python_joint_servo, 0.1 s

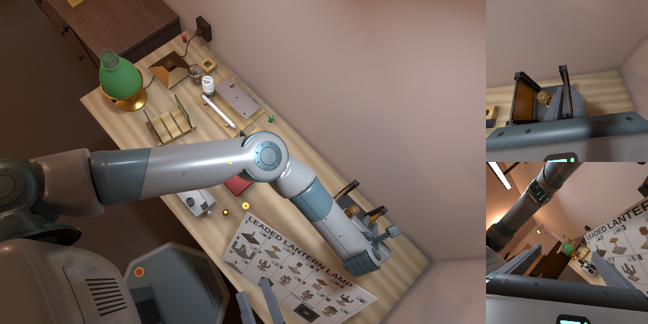R joints -15 17 3 121 -74 76 -15, 366 -85 1093, 13 99 5, 51 -3 -86, 128. L joints 79 -8 -112 62 -133 70 103, 772 -89 1003, 62 17 -76, 26 -97 0, 18. Torso joints 912. Base. Camera 334 -28 1927, 19 29 -94, 89 -46 3
right.servo_j([-0.259, 0.291, 0.056, 2.110, -1.285, 1.329, -0.268])
right.gripper.move(0.128)
left.servo_j([1.384, -0.131, -1.963, 1.088, -2.326, 1.227, 1.805])
left.gripper.move(0.018)
torso.move(0.912)
base.move(0.000, 0.000, 0.000)

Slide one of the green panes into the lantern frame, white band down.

left.servo_j([1.432, -0.110, -1.942, 1.220, -2.313, 1.316, 1.861])
